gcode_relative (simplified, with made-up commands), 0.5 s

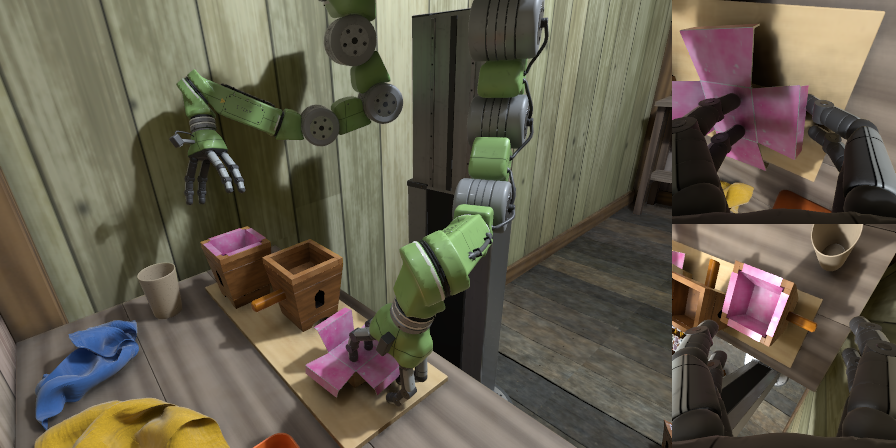R 459 -307 242, 22 37 -90, 29 -91 -30, 126, tips 18 -74 147, 18 74 147, -18 74 147, -18 -74 147. L 477 227 43, 0 -37 -93, 1 93 -37, 59, tips 19 24 147, 18 -51 145, -18 -51 145, -18 36 147. Base. Camera 850 569 542, -60 -69 -41, -73 68 -8

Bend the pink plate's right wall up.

T1 G91 G1 X0.1 Y0.4 Z0.1
T2 G91 G1 X0.4 Y0.0 Z7.7 A10.1 B-0.3 C0.0 S44.4
T2 M100 (ring) 0.0 -7.5 0.7
